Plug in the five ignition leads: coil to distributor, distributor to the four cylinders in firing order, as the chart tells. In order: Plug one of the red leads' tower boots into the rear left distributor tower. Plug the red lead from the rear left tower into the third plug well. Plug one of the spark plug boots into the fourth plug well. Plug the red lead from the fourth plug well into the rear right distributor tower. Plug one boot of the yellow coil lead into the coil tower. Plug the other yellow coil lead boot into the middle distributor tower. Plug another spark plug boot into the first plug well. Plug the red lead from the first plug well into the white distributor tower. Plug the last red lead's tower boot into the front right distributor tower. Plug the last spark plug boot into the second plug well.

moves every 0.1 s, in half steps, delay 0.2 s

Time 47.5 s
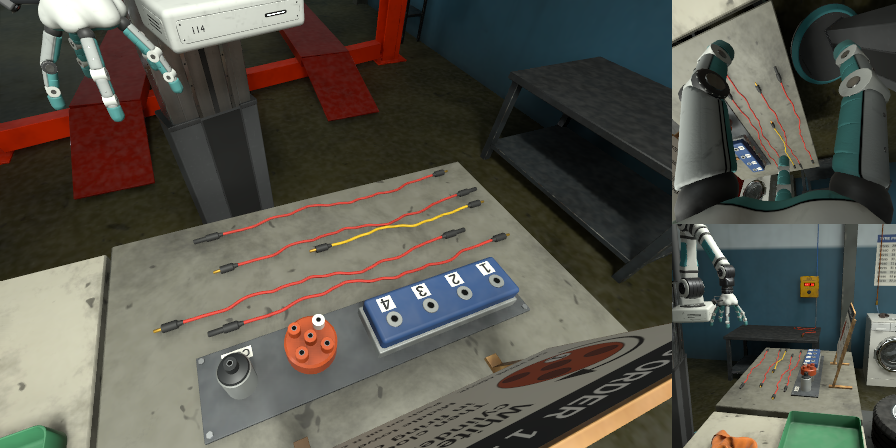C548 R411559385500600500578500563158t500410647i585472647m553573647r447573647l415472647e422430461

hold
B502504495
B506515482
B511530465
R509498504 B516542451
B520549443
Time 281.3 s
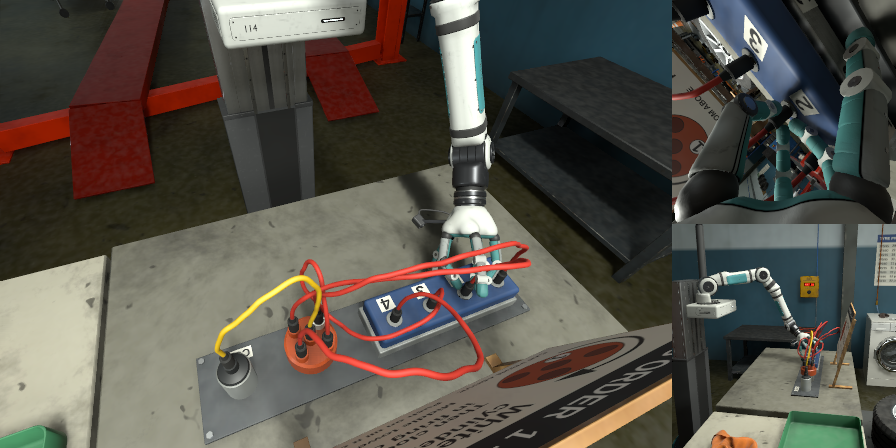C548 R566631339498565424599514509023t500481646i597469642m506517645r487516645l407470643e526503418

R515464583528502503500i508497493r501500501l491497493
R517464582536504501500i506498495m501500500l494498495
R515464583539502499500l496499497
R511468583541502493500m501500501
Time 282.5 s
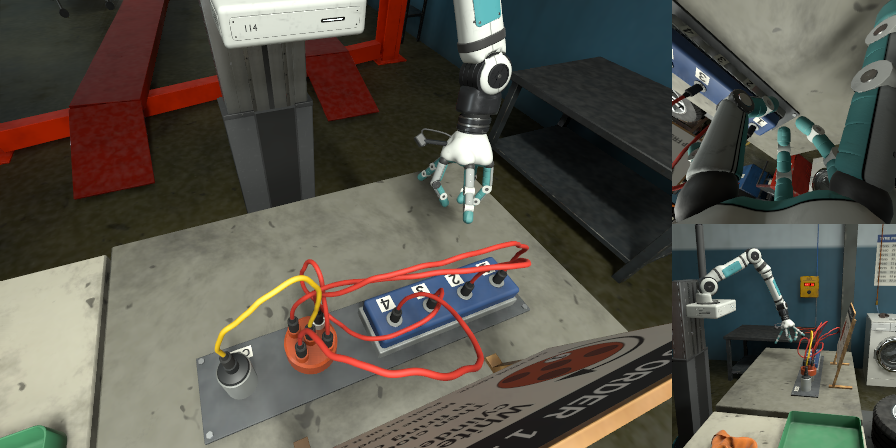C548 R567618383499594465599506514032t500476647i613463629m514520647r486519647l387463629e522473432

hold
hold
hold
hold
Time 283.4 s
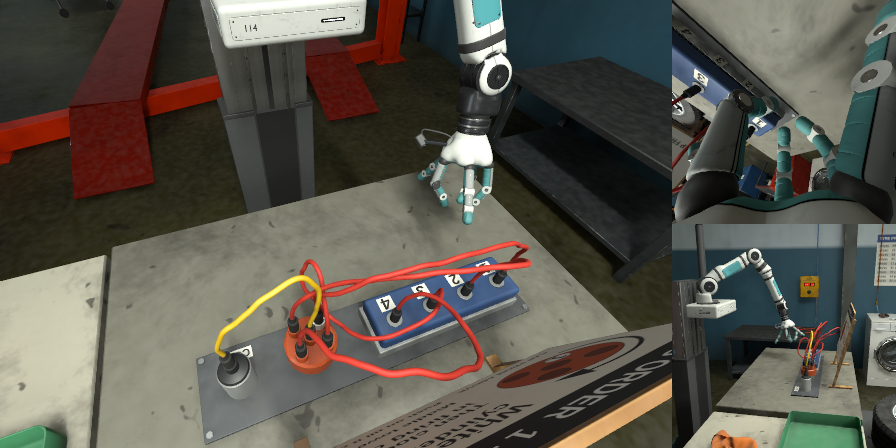C548 R567619383499594466599506514032t500476647i613463629m514520647r486519647l387463629e522473432

done
